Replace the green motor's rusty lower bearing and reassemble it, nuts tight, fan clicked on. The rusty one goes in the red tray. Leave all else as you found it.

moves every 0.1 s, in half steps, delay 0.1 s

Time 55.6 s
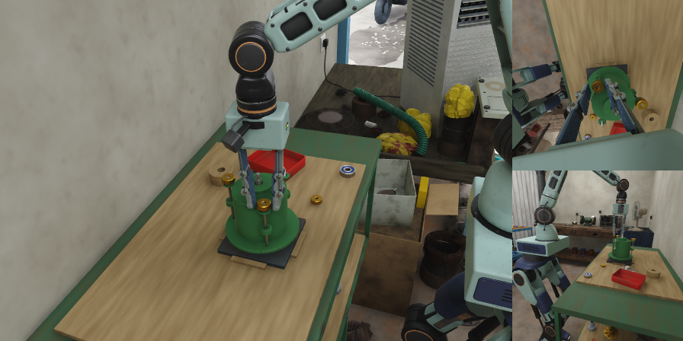C535 R494628409499600501416499554035e574521399

R500500502500620500500
R500502500500620500500
R500502500500620500500
R500500500500620500500
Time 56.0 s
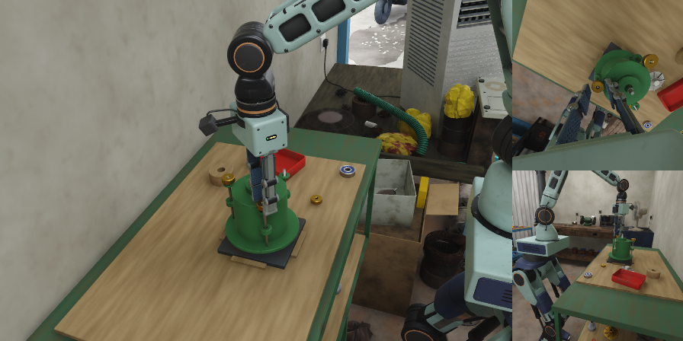C535 R494628409500600501479499598035e573521396

R500498500500620502500e499500480
R500500500500618502500
R500500498500620500500
R500500500500620500500
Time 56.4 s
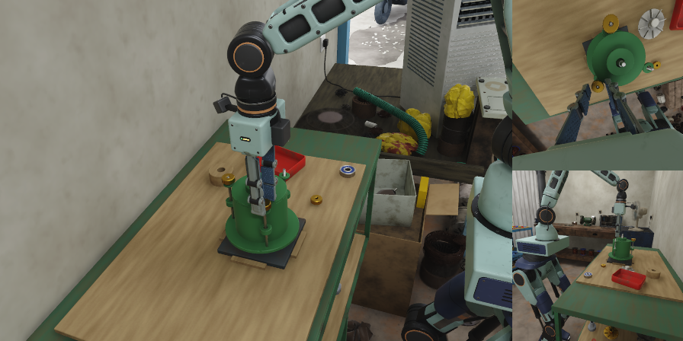C535 R494628409500600501571500570035e573522393

R500500500500622500500
R502502500500620500500
R500502500500618500500e496506476
R500500500500618500500
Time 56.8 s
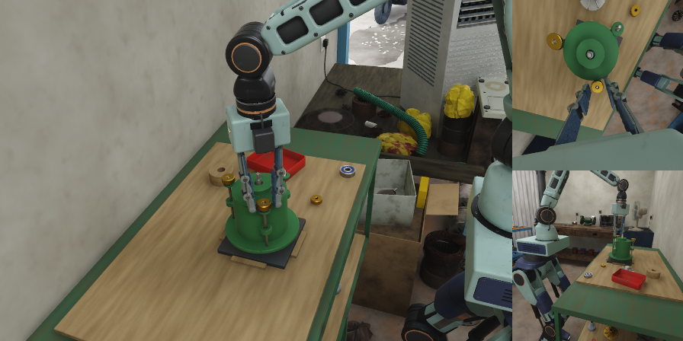C535 R494628409500600501599500487035e572523388

R500500500500620500500
R500500502500618502500
R500500500500602502478
R500500500500520500500
